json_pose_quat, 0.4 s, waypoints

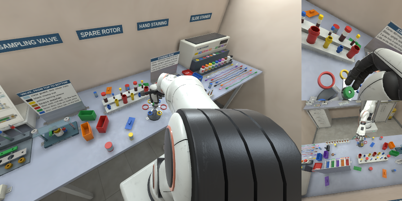R 460 -195 135, 0 0 -100, 94 -35 0, 32, tips 22 40 177, 34 93 178, 9 94 178, -14 57 94, -30 55 84. Base. Head -32 45. Camera 10 113 702, 60 -37 -70, -52 -85 0
{"arm": {"position": [0.460, -0.195, 0.135], "rotation": [0.001, -0.821, -0.571, -0.002], "gripper": 0.032, "thumb": [0.022, 0.040, 0.177], "index": [0.034, 0.093, 0.178], "middle": [0.009, 0.094, 0.178], "ring": [-0.014, 0.057, 0.094], "little": [-0.030, 0.055, 0.084]}, "base": [0.000, 0.000, 0.000], "head": [-0.551, 0.781]}

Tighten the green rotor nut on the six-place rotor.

{"arm": {"gripper": 0.023, "thumb": [0.022, 0.044, 0.177], "index": [0.034, 0.089, 0.178], "middle": [0.009, 0.087, 0.178], "little": [-0.031, 0.056, 0.084]}}
